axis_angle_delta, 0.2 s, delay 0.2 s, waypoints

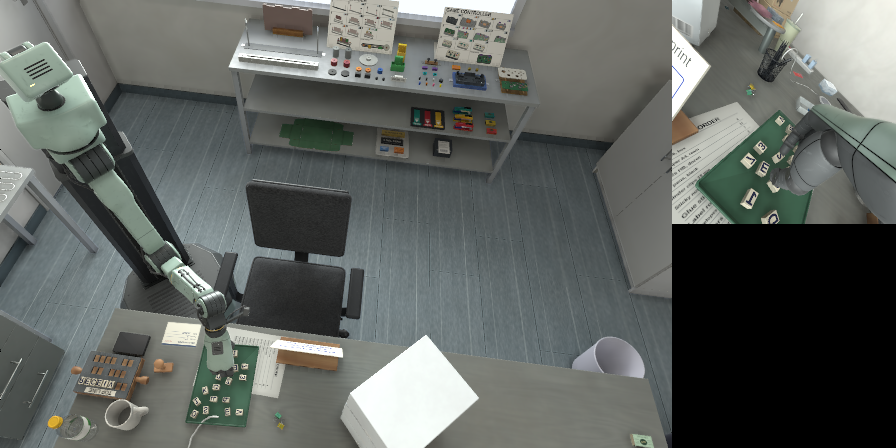R 712 69 81, -1 0 -100, 89 -46 -1, 14, tips 20 33 149, 21 80 150, 7 53 90, -13 49 80. Base. Camera 1165 103 1500, -43 35 -84, 57 82 5

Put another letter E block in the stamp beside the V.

position: 0.3 0.6 -0.8; rotation: 0.65 -0.75 -0.12 0.5; gripper: 1.3; thumb: 0.0 0.0 0.0; index: 0.0 0.0 0.0; middle: 0.0 0.0 0.0; ring: 0.0 0.0 0.0
base: 0.0 0.0 0.0
